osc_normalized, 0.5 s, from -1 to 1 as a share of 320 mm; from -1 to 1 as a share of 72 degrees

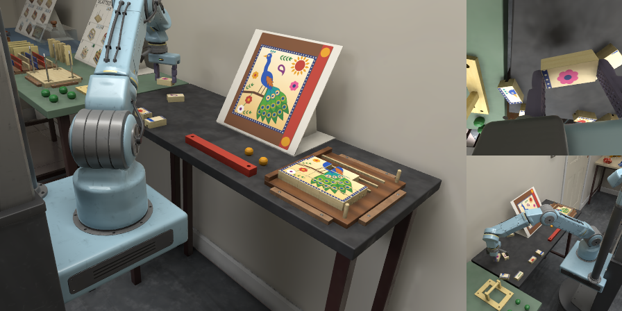R 500 483 64, 0 0 -100, 46 -89 0, 55. Base. Camera -249 -681 443, 63 64 -45, 73 -68 4

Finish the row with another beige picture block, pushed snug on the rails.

[-0.081, -0.379, 0.047, -0.001, -0.003, -0.352, -0.25, 0.000, 0.000, 0.000]
